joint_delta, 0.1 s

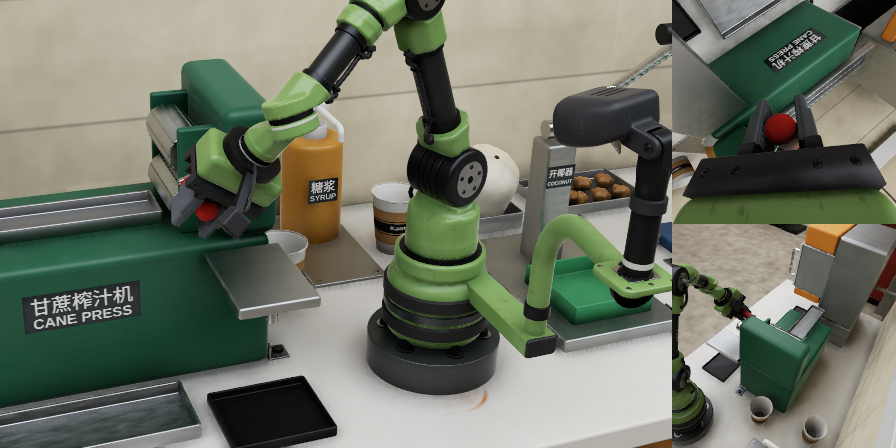R joints -21 15 115 -69 50 145, 330 16 1131, 49 -42 -76, 84 0 54, 26. Camera 620 1112 1662, -35 -83 -43, -93 37 4

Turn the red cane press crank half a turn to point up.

R497449437557581361495
